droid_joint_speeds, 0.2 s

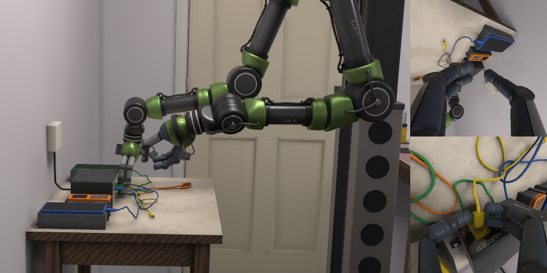R joints -1 14 66 -10 -75 -84, 565 -157 852, 11 51 -85, -2 86 51, 17, tips 0 -18 129, 12 17 130, -12 17 130. L joints 8 -27 117 31 -20 -172, 467 181 1012, 57 -44 -70, 81 45 37, 17, tips 0 17 146, 12 -16 147, -12 -17 147. Torso joints 788. Base. Camera 393 1727 1347, -4 -98 -17, -100 3 3

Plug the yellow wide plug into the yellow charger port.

[0.00, 0.00, 0.00, 0.01, 0.00, 0.01, 0.86, 0.000, 0.000, 0.000, 0.000, 0.007, 0.006, 0.000, 0.000, 0.000, 0.00, 0.00, 0.00, 0.00, 0.00, 0.00, 0.87, 0.000, 0.000, 0.000, 0.000, 0.000, 0.000, 0.000, 0.000, 0.000, 0.000, 0.000, 0.000, 0.00]
